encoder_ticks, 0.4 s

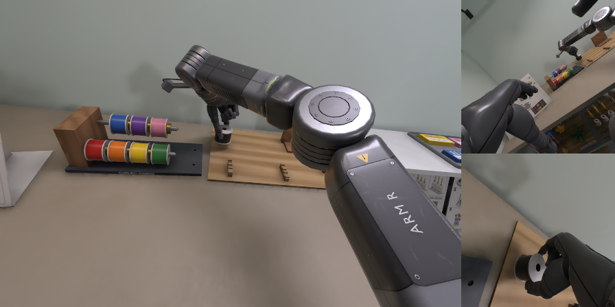R joints 128 13 -117 43 79 -91 59, 729 -264 870, -24 -25 -94, 77 -64 -3, 33, tips 15 12 124, 15 76 125, 7 44 70, -10 40 62, -21 39 56. L joints 150 108 -37 128 136 -97 22, 200 331 1066, 45 -21 -87, -79 37 -50, 96, tips 15 12 123, 21 -106 124, 4 -106 125, -13 -107 122, -28 -104 102. Torso joints 98. Base. Head -24 20. Camera 240 -36 1172, 71 -39 -59, -39 -91 13
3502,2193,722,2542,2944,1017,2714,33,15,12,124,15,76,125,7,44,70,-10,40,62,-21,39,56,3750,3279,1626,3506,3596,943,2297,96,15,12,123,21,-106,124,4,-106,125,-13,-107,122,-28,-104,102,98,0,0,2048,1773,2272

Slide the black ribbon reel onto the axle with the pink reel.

3496,2209,810,2455,3024,1000,2700,18,15,24,123,16,64,123,7,44,66,-10,40,59,-21,40,54,3750,3279,1625,3506,3595,943,2297,96,15,12,123,21,-106,124,4,-106,125,-13,-107,122,-28,-104,102,98,0,0,2048,1774,2272
